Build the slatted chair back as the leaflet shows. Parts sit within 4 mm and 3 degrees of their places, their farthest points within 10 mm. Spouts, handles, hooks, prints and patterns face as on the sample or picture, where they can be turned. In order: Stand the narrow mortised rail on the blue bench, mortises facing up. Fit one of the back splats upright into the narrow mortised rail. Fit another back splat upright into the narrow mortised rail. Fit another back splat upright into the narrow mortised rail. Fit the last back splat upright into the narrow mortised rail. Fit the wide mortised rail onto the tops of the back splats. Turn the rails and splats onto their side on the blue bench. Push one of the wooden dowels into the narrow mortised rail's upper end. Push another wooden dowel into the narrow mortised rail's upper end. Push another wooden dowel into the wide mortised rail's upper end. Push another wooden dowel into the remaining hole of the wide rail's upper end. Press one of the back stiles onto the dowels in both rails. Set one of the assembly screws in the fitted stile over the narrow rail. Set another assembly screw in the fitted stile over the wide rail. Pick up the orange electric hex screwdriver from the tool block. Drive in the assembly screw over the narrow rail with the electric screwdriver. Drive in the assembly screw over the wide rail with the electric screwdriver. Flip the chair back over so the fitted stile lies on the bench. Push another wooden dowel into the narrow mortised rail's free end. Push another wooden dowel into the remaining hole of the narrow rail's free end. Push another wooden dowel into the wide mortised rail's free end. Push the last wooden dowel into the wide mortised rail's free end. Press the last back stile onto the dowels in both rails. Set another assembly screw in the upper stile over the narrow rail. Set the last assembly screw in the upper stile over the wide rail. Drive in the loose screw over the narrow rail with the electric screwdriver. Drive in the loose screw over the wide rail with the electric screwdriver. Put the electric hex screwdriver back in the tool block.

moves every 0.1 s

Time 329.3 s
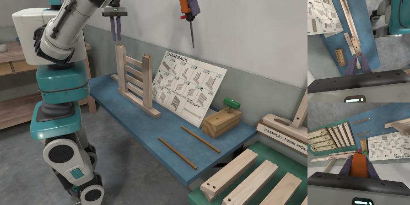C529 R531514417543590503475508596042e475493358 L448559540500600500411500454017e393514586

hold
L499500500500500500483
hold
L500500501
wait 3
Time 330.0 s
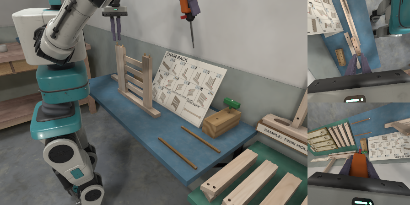C529 R531514418543590503475508596042e475493358 L448559541500600500411500454007e393514586

hold
hold
hold
L500504500
L500508500
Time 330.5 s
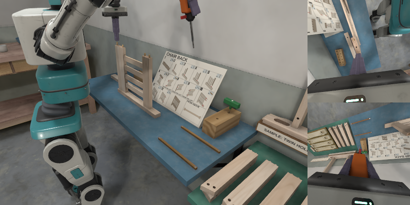C529 R531514417543590503475508596042e475493358 L448559541500600500411500454000e393515586

L499510500
L500510500
L500512500
L500514500
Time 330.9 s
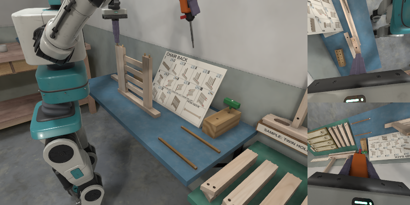C529 R531514417543590503475508596042e475493358 L448562540500600500411500454000e392516586

L499514500
L499517500
hold
hold
L499517502
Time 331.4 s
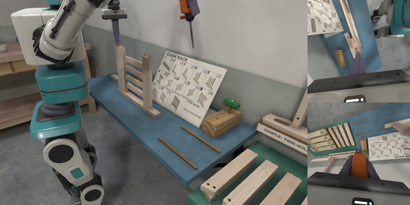C529 R531514417543590504475508596042e475493358 L448562540501600500411501454000e392516586

L499516502
L500505502
L500490503499498501540e499493498
L503482507499493499540
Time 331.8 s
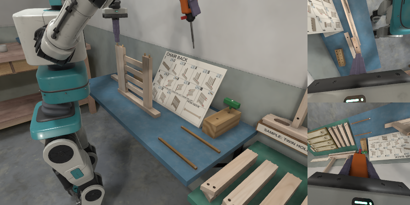C529 R532514418542591503475508596042e475493358 L449560541500600499413500451000e392515586

L506481510498486497540
L508488513498482497540
L509494515498482498540
L508498516498482498530
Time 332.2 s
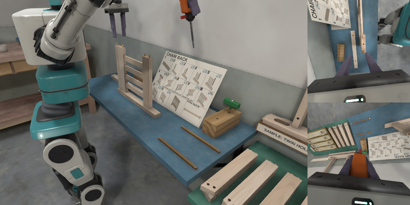C529 R531514418543590503475508596042e475493358 L452555547504600497428501431062e390514586

L507499517497481498500
L505501517497481499500
L505503517497482500500
L505505517498482500500
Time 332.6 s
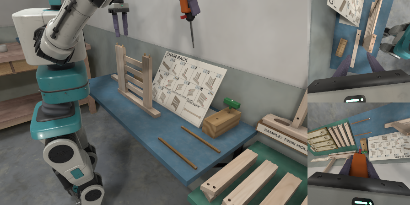C529 R531514418543590503475508596042e475493358 L454556555507600493451498413064e386517587

L504506517498482500500
L502506516497482501500
L502507516497482501500
L502508515498482502500e493502501
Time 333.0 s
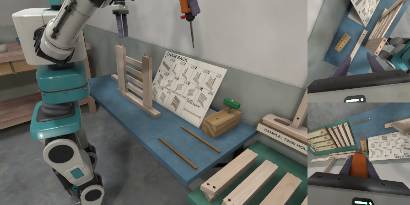C529 R531514418543590503475508596042e475493358 L455558561507599491474493404064e384519588

L500509514498482503500e494502501
L499509513498482503500e495503501
L499510512498482503500
L498510511498482503500
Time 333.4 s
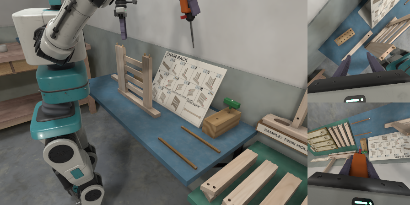C529 R531514418543590503475508596042e475493358 L455563567505599489505489401064e382520588

L497511510498481503500
L497512508499481503500
L497511507499482504500
L496511506499483504500
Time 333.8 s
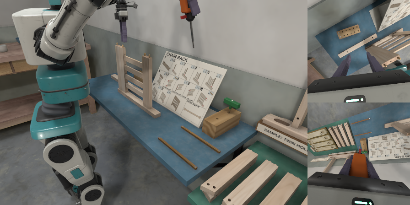C529 R531514417543590503475508596042e475493358 L454568571503599488534488407064e381522589

L495512505499482504500
L495512503500482504500
L495512501500482504500
L495513500500482504500
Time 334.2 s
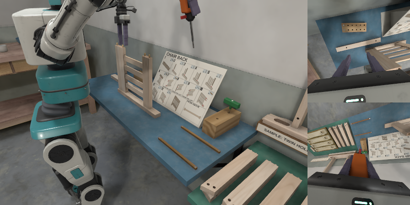C529 R531514418543590503475508596042e475493358 L452573572501599488556490418064e379524589

L495513499500482505500
L495513498501482505500
L496513497501482504500
L496514497501482503500e497501500
